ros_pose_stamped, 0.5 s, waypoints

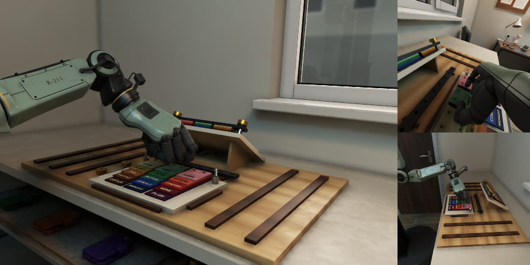R 515 -247 59, 34 -11 -93, -27 -96 2, 27, tips 22 24 130, 22 88 131, 8 52 89, -14 48 79. Camera -167 -533 277, 93 31 -20, 32 -95 3
pose: {position: {x: 0.5146, y: -0.2466, z: 0.0591}, orientation: {x: 0.974, y: -0.133, z: 0.180, w: 0.033}}
gripper: {position: 0.0268}
thumb: {thumb_x: 0.0215, thumb_y: 0.0244, thumb_z: 0.1297}
index: {index_x: 0.0220, index_y: 0.0883, index_z: 0.1310}
middle: {middle_x: 0.0080, middle_y: 0.0524, middle_z: 0.0890}
ring: {ring_x: -0.0138, ring_y: 0.0483, ring_z: 0.0792}

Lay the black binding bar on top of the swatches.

pose: {position: {x: 0.5178, y: -0.2573, z: 0.1048}, orientation: {x: 0.984, y: 0.004, z: 0.179, w: 0.009}}
gripper: {position: 0.0185}
thumb: {thumb_x: 0.0221, thumb_y: 0.0274, thumb_z: 0.1285}
index: {index_x: 0.0234, index_y: 0.0767, index_z: 0.1299}
middle: {middle_x: 0.0080, middle_y: 0.0523, middle_z: 0.0884}
ring: {ring_x: -0.0138, ring_y: 0.0488, ring_z: 0.0778}
